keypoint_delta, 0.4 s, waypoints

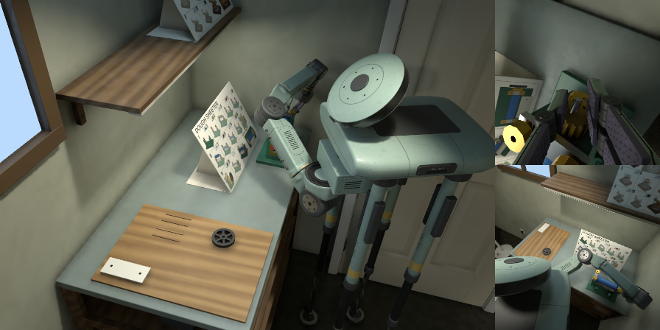R 217 957 1646, -40 91 9, 91 39 12, 21. Base. Camera 1082, 2 61 79, 100 -3 0

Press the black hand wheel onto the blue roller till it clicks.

R498450495496498503505501504 B500500499
